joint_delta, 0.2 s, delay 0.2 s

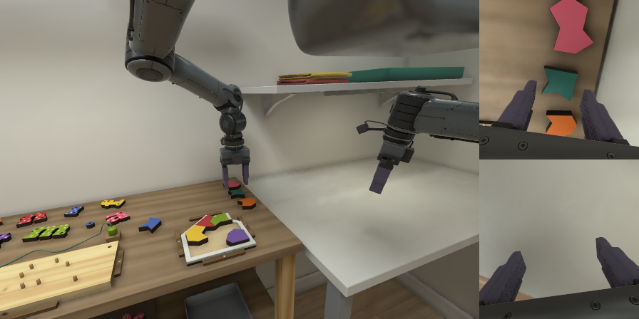R joints -39 2 -10 139 61 -91 93, 214 -246 99, 17 12 -98, 57 -82 0, 94. L joints 70 17 -100 73 -69 -13 -40, 490 88 54, -1 0 -100, -11 -99 0, 59. Torso joints 500. Base. Camera -221 325 365, 90 -32 -29, -35 -94 -4

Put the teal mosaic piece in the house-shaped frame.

R500500500500500500500500 L496497496494505496497500 B500500500
